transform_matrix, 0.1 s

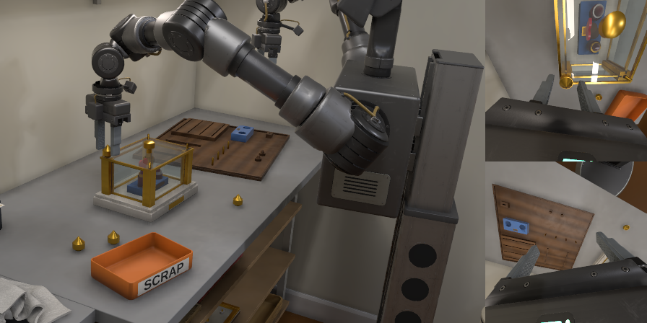R 366 -286 1083, 0 0 -100, -46 89 0, 110. L 641 156 951, 0 0 -100, -90 44 0, 46. Base. Camera 47 1338 1423, 20 -91 -35, -97 -25 8
right matrix: -0.887 -0.462 0.000 0.366 -0.461 0.887 0.005 -0.286 -0.002 0.004 -1.000 1.083; gripper: 0.110
left matrix: -0.437 -0.899 0.000 0.641 -0.899 0.437 0.002 0.156 -0.002 0.001 -1.000 0.951; gripper: 0.046
base: 0.000 0.000 0.000

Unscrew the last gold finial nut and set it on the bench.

right matrix: -0.887 -0.461 0.000 0.366 -0.461 0.887 0.005 -0.286 -0.002 0.004 -1.000 1.083
left matrix: -0.436 -0.900 0.001 0.641 -0.900 0.436 0.001 0.156 -0.001 0.000 -1.000 0.941
